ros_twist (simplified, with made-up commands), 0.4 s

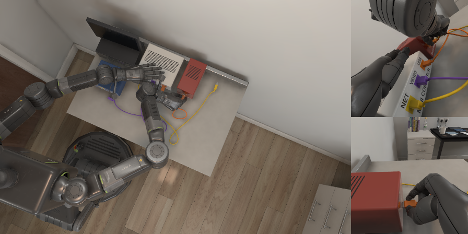R 567 -452 52, 54 -31 -79, -40 -91 9, 0, tips 7 39 121, 15 63 127, 6 45 62, -10 43 56, -22 42 51. L 582 -249 68, 26 -34 -91, -38 83 -42, 29, tips 55 -104 75, 26 -143 97, 4 -153 102, -18 -145 97, -40 -123 85. Base. Camera 271 -523 1363, 14 5 -99, 34 -94 0

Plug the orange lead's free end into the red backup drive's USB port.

right_twist: {linear: {x: -0.002, y: -0.001, z: 0.000}, angular: {x: 0.00, y: 0.00, z: 0.00}}
right_gripper: {position: 0.003}
right_thumb: {thumb_x: -0.026, thumb_y: -0.061, thumb_z: 0.023}
right_index: {index_x: -0.017, index_y: 0.092, index_z: 0.039}
right_middle: {middle_x: 0.000, middle_y: 0.000, middle_z: 0.000}
right_ring: {ring_x: 0.000, ring_y: 0.000, ring_z: 0.000}
right_little: {little_x: 0.000, little_y: 0.000, little_z: 0.000}
left_twist: {linear: {x: 0.001, y: 0.000, z: 0.000}, angular: {x: 0.00, y: 0.00, z: 0.00}}
left_gripper: {position: 0.030}
left_thumb: {thumb_x: 0.000, thumb_y: 0.000, thumb_z: 0.000}
left_index: {index_x: 0.000, index_y: 0.000, index_z: 0.000}
left_middle: {middle_x: 0.000, middle_y: 0.000, middle_z: 0.000}
left_ring: {ring_x: 0.000, ring_y: 0.000, ring_z: 0.000}
left_little: {little_x: 0.000, little_y: 0.000, little_z: 0.000}
cmd_vel: {linear: {x: 0.000, y: 0.000}, angular: {z: 0.000}}
